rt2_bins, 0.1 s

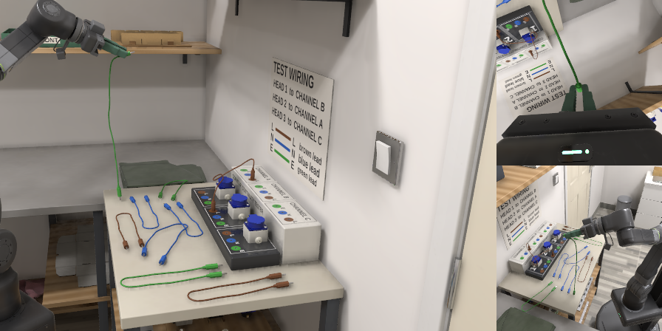R 506 -17 456, 85 -31 -43, 47 80 36, 11. Base. Camera -481 -1269 636, 75 59 -31, 63 -78 4

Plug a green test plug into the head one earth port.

0 128 128 128 128 128 128 255 128 128 128
